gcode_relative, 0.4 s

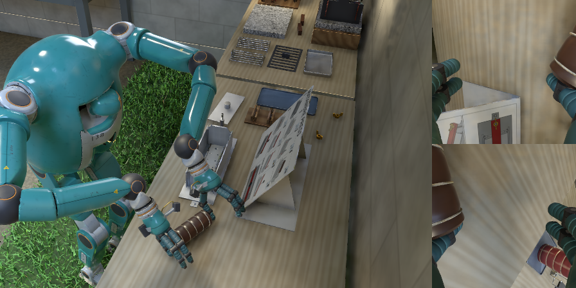R 597 -238 54, 63 -7 -77, 72 -32 62, 96, tips 0 -57 146, 12 57 147, -12 57 147. L 641 -47 69, 65 -10 -75, -76 -10 -64, 97, tips 0 58 146, 12 -56 147, -12 -56 147. Base. Camera 1001 -763 1066, -36 65 -67, 86 51 3

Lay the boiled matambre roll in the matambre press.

T1 G91 G1 X0.0 Y0.0 Z1.2 A0.1 B0.1 C0.0 S101.5
T1 M100 (thumb) 0.0 -1.2 -0.5
T2 G91 G1 X0.0 Y0.0 Z0.0 A0.0 B0.0 C0.0 S99.4
